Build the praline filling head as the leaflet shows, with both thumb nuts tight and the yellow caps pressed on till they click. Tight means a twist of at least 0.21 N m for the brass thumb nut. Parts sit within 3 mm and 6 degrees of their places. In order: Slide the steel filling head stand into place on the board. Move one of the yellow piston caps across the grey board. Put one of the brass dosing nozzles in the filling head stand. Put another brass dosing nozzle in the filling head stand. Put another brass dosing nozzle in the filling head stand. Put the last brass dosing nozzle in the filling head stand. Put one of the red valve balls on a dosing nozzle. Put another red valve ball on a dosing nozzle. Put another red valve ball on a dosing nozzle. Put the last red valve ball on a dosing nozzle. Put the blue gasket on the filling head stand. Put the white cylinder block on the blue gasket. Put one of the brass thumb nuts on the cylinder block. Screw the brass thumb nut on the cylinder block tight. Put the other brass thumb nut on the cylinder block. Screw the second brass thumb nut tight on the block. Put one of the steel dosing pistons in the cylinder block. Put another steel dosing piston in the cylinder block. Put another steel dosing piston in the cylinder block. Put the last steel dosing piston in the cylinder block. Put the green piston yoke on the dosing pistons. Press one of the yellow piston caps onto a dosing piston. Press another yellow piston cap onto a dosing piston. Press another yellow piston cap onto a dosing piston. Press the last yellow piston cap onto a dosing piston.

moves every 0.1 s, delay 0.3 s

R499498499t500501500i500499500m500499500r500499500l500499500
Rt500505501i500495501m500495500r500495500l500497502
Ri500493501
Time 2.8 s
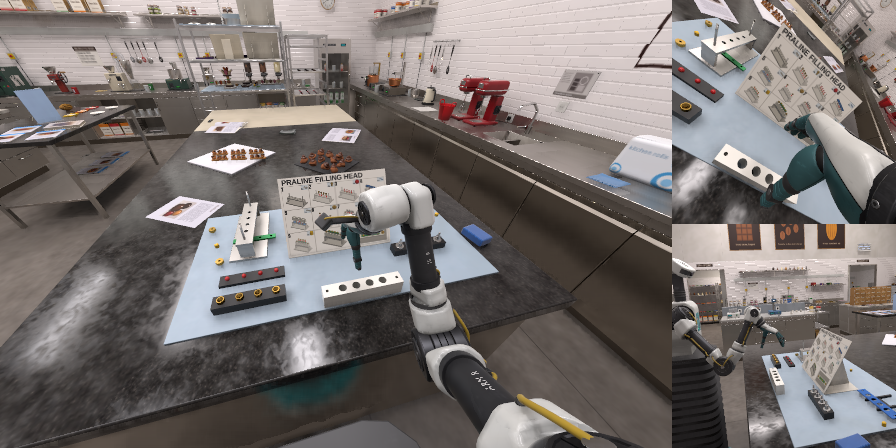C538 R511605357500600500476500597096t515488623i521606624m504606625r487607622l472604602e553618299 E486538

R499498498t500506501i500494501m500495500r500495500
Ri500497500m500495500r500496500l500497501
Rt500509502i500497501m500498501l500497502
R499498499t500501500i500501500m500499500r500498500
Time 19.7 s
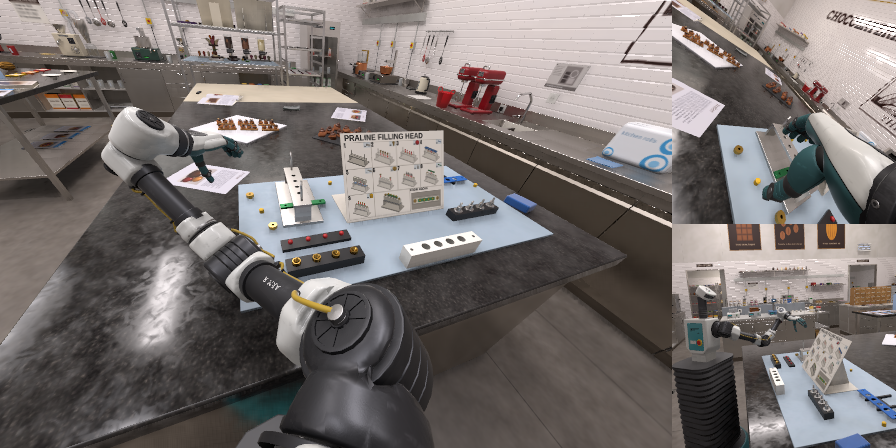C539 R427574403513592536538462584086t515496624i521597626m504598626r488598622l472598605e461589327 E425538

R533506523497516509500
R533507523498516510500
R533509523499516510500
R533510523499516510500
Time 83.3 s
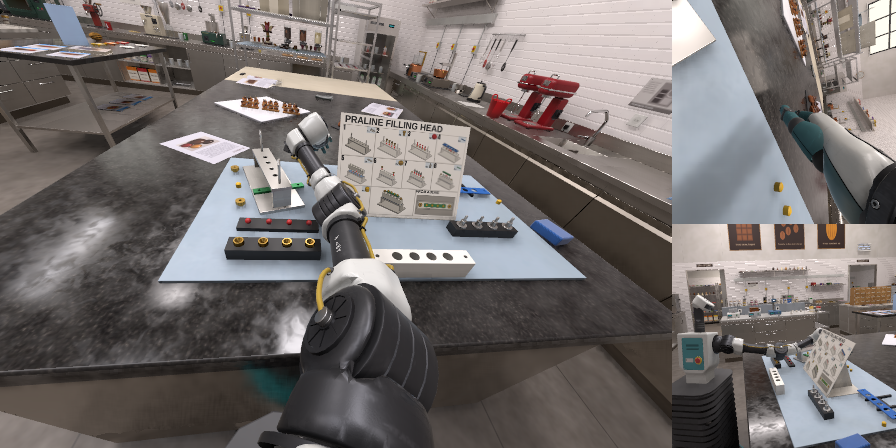C540 R504596460547585525470489595000t550591589i528621617m504568619r486578619l463589604e513574350 E425538

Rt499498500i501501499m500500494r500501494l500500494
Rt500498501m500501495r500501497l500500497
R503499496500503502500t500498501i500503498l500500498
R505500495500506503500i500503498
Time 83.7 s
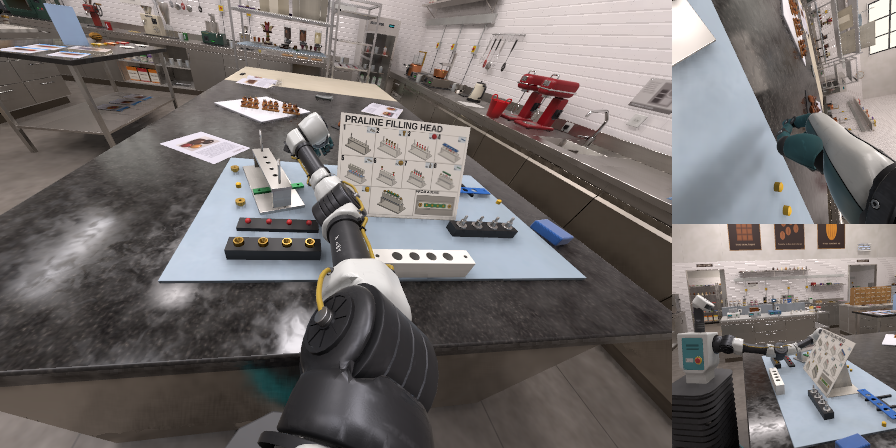C540 R504596460547585525470489595000t533580593i529609623m505539568r490537561l478537557e513574350 E425538

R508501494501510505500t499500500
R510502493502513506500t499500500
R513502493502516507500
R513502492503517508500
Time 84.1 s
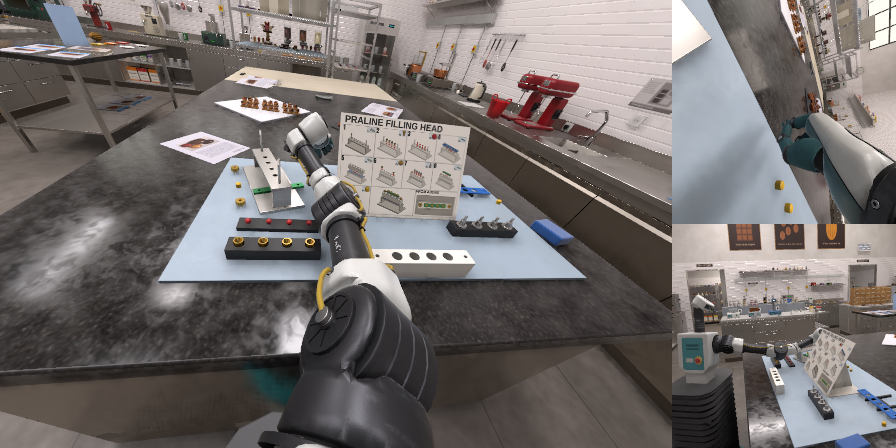C540 R505596460545586522475489596000t533578595i528607624m505540564r490538558l478537555e513574350 E425538

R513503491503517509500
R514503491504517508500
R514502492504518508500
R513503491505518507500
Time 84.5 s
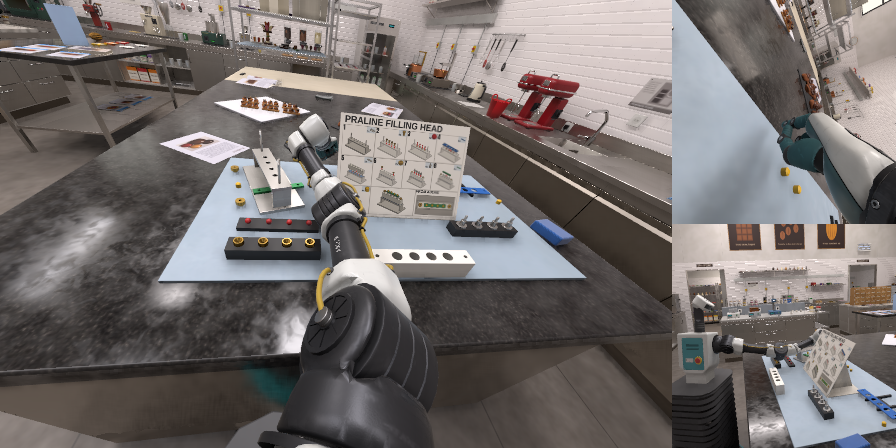C540 R509598458540590516498484599000t533578595i528607624m505540564r490538558l478537555e515575350 E425538

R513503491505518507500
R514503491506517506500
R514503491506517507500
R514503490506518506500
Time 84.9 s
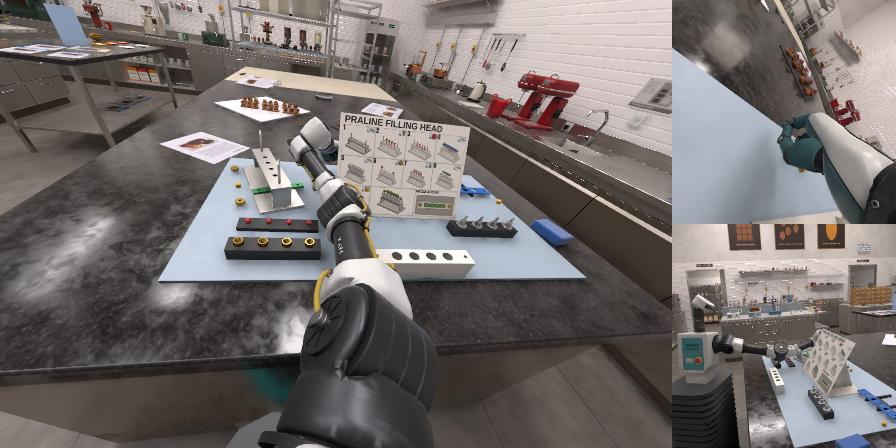C540 R513600456534593512524479595000t533578595i528607624m505540564r490538558l478537555e517576350 E425538

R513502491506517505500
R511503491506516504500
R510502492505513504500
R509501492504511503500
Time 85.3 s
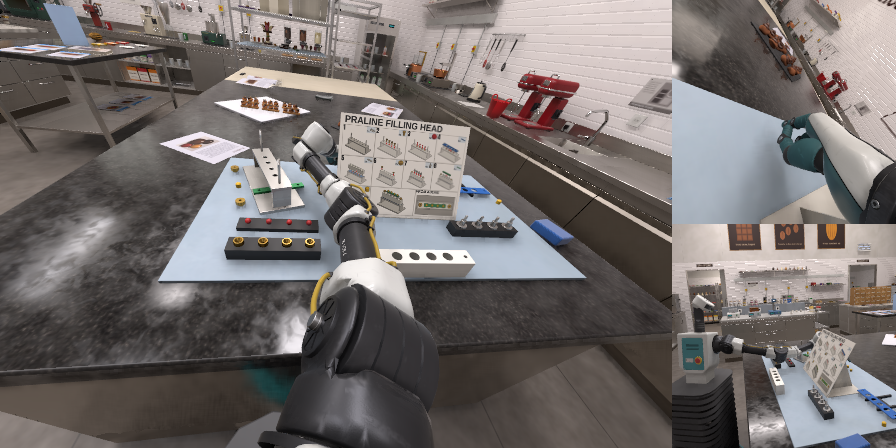C540 R518602454529595513548474584000t533578595i528607624m505540564r490538558l478537555e519576350 E425538

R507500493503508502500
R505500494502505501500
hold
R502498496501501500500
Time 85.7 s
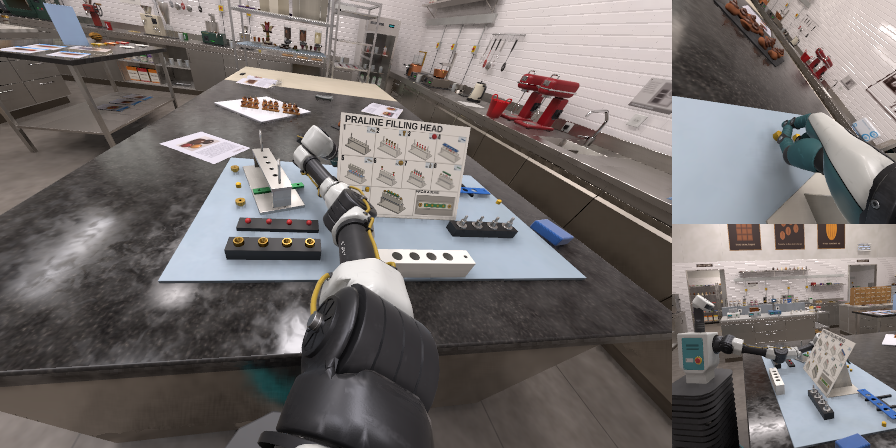C540 R521604452526595514562472573000t533578595i528607624m505540564r490538558l478537555e519577350 E425538

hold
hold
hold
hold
